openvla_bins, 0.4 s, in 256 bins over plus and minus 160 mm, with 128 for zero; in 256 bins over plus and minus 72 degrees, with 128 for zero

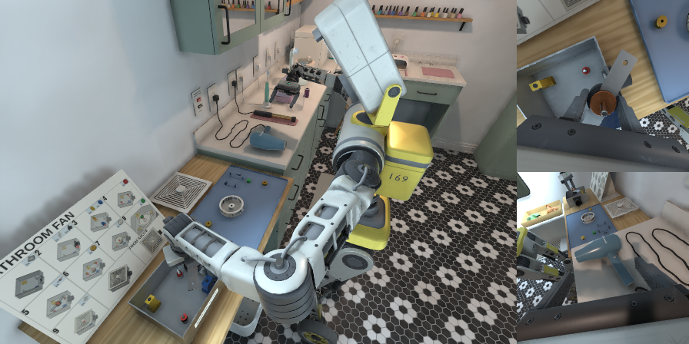R 119 -362 1255, -43 89 -16, -85 -34 41, 110. L -195 270 712, -7 65 75, 88 -32 36, 51. Base. Camera 773, 0 -76 -64

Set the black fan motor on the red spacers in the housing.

128 128 128 128 128 128 255 102 177 118 128 122 123 95 128 128 128
